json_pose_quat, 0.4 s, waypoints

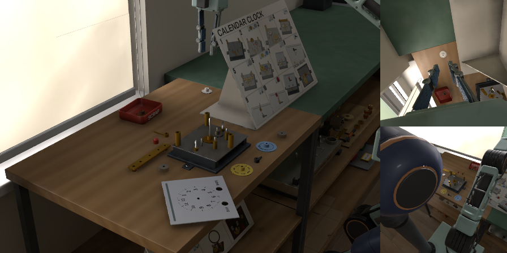R 681 1 154, 0 6 -100, -100 -1 0, 30. Base. Camera -156 1278 671, 51 -72 -46, -82 -58 0
{"arm": {"position": [0.681, 0.001, 0.154], "rotation": [0.023, -0.709, 0.705, 0.020], "gripper": 0.030}, "base": [0.000, 0.000, 0.000]}

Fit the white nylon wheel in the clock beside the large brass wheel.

{"arm": {"position": [0.682, 0.001, 0.034]}}
